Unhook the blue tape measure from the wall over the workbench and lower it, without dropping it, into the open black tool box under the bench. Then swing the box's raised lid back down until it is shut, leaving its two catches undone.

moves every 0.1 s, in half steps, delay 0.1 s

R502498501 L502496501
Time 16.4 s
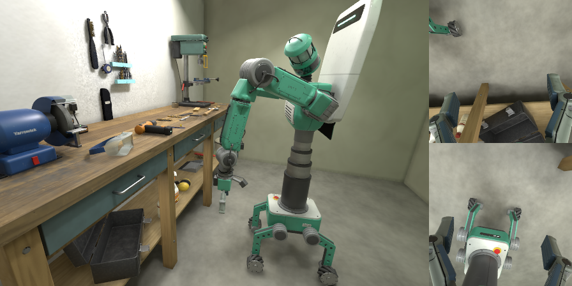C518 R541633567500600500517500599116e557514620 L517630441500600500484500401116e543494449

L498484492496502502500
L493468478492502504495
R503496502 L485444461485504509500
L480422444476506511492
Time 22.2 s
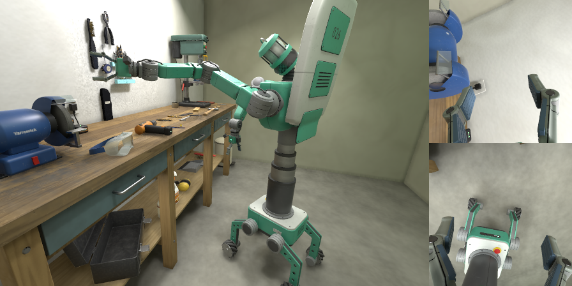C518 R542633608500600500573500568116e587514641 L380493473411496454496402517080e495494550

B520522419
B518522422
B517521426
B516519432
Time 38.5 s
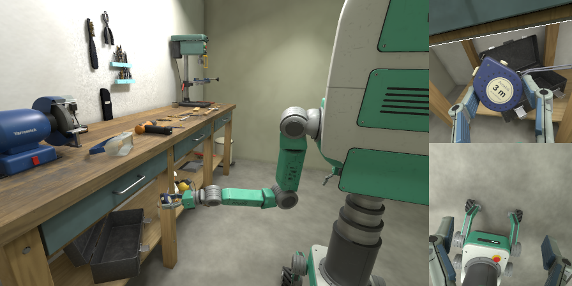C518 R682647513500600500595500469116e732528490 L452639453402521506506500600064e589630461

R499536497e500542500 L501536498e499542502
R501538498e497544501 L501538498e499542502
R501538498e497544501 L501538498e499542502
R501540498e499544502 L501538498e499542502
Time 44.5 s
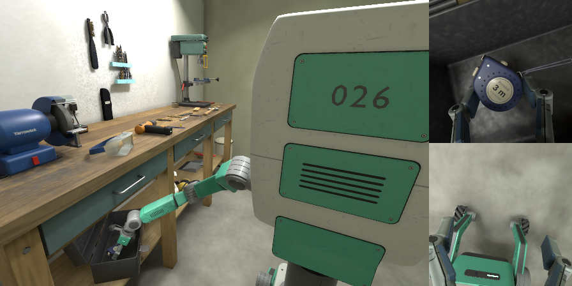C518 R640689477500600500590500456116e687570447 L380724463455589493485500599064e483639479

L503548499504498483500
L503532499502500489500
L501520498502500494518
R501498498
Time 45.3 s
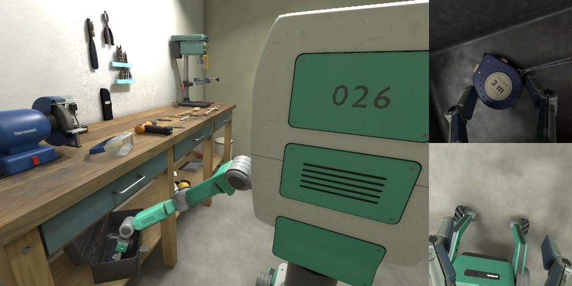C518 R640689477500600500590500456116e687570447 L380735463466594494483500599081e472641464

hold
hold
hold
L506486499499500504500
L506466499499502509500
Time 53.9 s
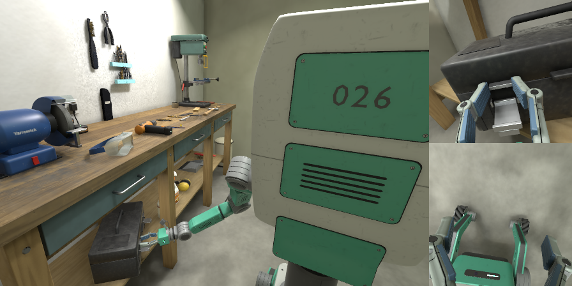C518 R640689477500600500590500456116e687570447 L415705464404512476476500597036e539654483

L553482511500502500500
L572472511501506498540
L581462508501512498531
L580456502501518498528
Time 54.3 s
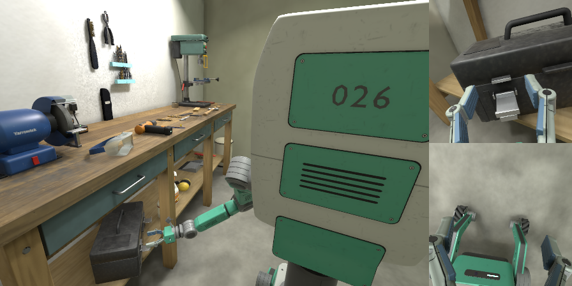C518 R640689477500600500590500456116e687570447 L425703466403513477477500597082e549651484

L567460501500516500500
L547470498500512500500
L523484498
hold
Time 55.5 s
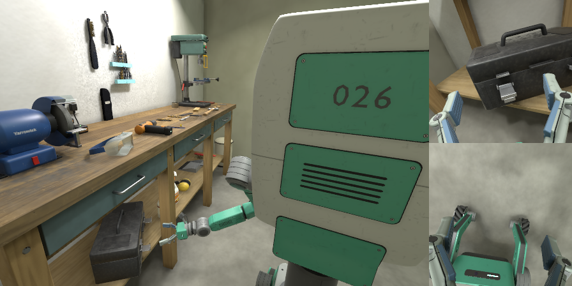C518 R640689477500600500590500456116e686570447 L440695467402514489489500599110e569650475

hold
hold
hold
hold
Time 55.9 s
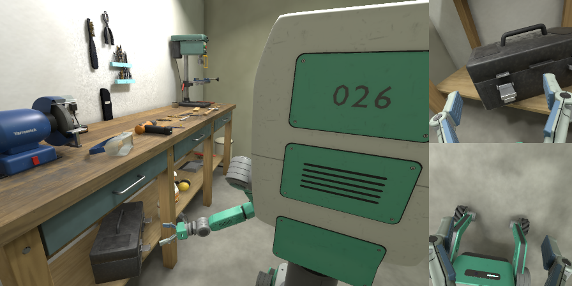C518 R640689477500600500590500456116e686570447 L440695467402514489489500599110e569650475

done
